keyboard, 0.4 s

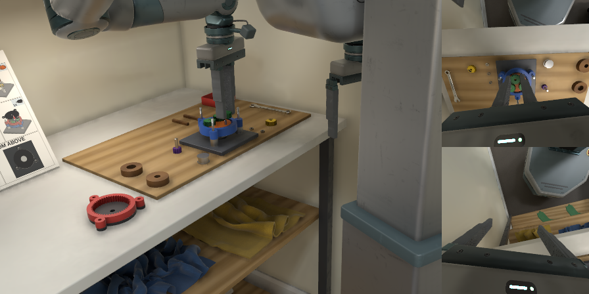R 295 454 1152, 0 100 0, -89 0 -45, 128. L -15 395 1153, 0 100 0, -57 0 -82, 25. Base. Camera 486, -3 39 92, 100 7 0

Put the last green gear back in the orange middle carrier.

L> f8 s2 x6
